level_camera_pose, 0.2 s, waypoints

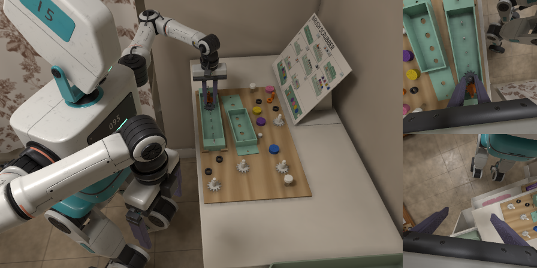R -104 642 350, 0 100 0, 42 0 91, 128. L 14 867 998, 1 100 0, -100 1 -6, 26. Base. Camera 926, -2 73 68, 100 2 0
R474660337500600500542500591128 L504717499501600500400501494026 B500500500

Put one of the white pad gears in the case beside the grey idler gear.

L508710498499600500400499493034
